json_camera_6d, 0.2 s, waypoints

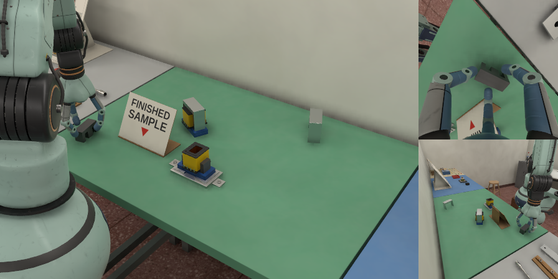R -332 -36 1350, 2 83 56, 42 -51 75, 52, tips 0 -31 147, 31 18 149, -31 18 149. Base. Camera 757, -2 -83 -56
{"arm": {"position": [-0.332, -0.036, 1.350], "rotation": [-0.907, -0.221, 0.358, 0.420, -0.514, 0.748], "gripper": 0.052, "thumb": [0.000, -0.031, 0.147], "index": [0.031, 0.018, 0.149], "middle": [-0.031, 0.018, 0.149]}, "base": [0.000, 0.000, 0.000]}

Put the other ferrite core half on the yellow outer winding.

{"arm": {"position": [-0.332, -0.036, 1.349], "rotation": [-0.904, -0.226, 0.364, 0.428, -0.512, 0.745], "gripper": 0.044, "thumb": [0.000, -0.031, 0.147], "index": [0.025, 0.014, 0.149], "middle": [-0.025, 0.014, 0.149]}, "base": [0.000, 0.000, 0.000]}
